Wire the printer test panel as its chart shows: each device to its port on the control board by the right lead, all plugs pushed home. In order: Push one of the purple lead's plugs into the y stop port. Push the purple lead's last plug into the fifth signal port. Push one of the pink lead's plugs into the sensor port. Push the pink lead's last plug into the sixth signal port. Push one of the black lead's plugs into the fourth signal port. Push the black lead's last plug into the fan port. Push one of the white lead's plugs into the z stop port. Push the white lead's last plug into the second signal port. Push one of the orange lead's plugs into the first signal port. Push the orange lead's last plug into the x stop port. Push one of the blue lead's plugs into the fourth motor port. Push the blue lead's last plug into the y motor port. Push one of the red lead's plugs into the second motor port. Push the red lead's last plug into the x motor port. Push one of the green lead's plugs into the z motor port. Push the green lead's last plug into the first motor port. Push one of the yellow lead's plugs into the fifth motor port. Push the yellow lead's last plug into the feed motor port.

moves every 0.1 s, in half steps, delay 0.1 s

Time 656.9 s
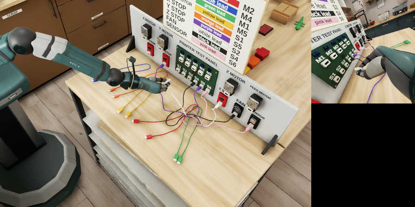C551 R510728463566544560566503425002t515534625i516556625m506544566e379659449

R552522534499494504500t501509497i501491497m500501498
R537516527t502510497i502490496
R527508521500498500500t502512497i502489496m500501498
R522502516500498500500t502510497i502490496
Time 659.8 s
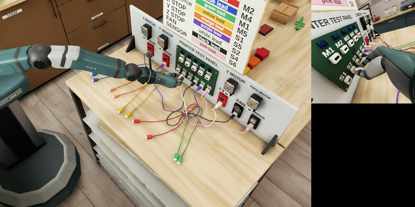C551 R524732474562547563570505428002t515534624i516556625m506544565e387682454

R500500502t502511497i501490497m500501498
Rt503513496i502488496
R500500502500500502500t503515495i503486494
R503500503502500502500i503485494m500500499
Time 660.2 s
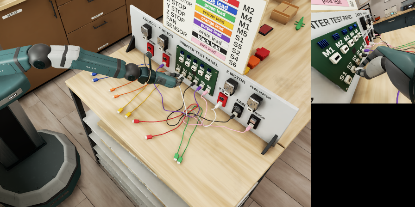C551 R524732474562547563570505428001t516535624i516556626m506545564e387682454

R503500505502500502500
R503500505503500503500
R503500505
R504502507502500502500
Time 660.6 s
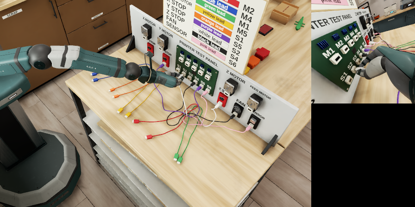C551 R524732474561547564569507428001t516535624i517556625m506545563e387682454

R504502507502500502500
R504502509503500503500
R506502509
R506502509502500502500
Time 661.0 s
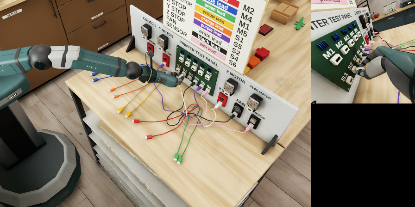C551 R525732475561547564569509428000t515535624i517556625m506545563e387683454

hold
R502502510
hold
Rt505513496
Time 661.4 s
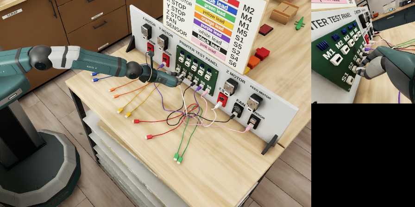C551 R525732475561547564568510428000t515536624i517557626m506545563e387684454

R503502505
hold
R504502507502500502500t506517494i502481492
R503502512505502505500t507526489i505472486
R501504514510504508500t507530487i506469484
R503506514508502507500t507530486
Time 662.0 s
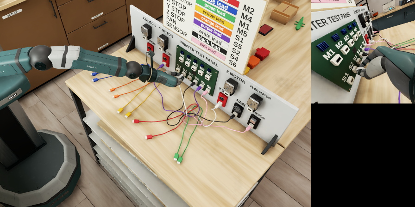C551 R525732475561547564568511428000t515536624i516557625m506545563e387684454

R505506513
R507504513495496497500
R507502515492494492500
R507500515492494492500
